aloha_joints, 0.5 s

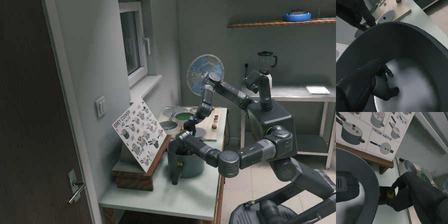R joints 138 15 -112 104 91 -93 125, 500 -74 132, 0 0 -100, 72 -70 0, 10, tips 15 29 124, 15 63 125, 7 44 63, -9 41 57, -21 41 51. L joints 98 29 -84 85 101 -70 -33, 540 54 23, 0 15 -99, -6 99 15, 19, tips 15 -23 125, 15 -71 126, 6 -43 75, -10 -40 66, -22 -39 60. Torso joints 156. Base. Camera 604 1409 911, 1 -93 -38, -100 2 -7
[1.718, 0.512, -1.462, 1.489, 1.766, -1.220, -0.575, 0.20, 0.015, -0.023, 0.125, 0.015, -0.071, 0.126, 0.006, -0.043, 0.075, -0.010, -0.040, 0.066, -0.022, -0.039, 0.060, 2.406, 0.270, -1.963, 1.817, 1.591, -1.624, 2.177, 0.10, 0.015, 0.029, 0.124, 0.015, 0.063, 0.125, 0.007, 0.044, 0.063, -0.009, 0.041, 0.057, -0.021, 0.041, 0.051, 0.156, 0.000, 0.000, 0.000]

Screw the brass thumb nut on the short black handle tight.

[1.708, 0.505, -1.488, 1.483, 1.743, -1.227, -0.571, 0.26, 0.015, -0.023, 0.125, 0.014, -0.082, 0.127, 0.006, -0.043, 0.075, -0.010, -0.040, 0.067, -0.021, -0.040, 0.059, 2.369, 0.113, -2.004, 1.525, 1.860, -1.854, 2.569, 0.11, 0.015, 0.027, 0.124, 0.015, 0.065, 0.125, 0.007, 0.044, 0.063, -0.009, 0.042, 0.056, -0.021, 0.041, 0.051, 0.155, 0.000, 0.000, -0.001]
